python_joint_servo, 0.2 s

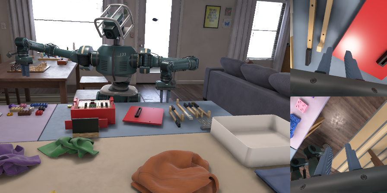R joints 81 116 -65 107 -81 105 19, 217 -569 176, 0 1 -100, -43 -90 0, 28. L joints 100 81 -97 123 -87 91 54, 355 347 90, 1 0 -100, 21 -98 1, 27. Torso joints 265. Base. Camera 1622 259 507, -95 -2 -30, -4 100 4
right.servo_j([1.406, 2.027, -1.139, 1.869, -1.410, 1.825, 0.325])
right.gripper.move(0.028)
left.servo_j([1.744, 1.418, -1.693, 2.149, -1.527, 1.588, 0.946])
left.gripper.move(0.027)
torso.move(0.265)
base.move(0.000, 0.000, 0.000)

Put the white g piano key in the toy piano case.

left.servo_j([1.706, 1.537, -1.685, 2.038, -1.566, 1.578, 0.716])
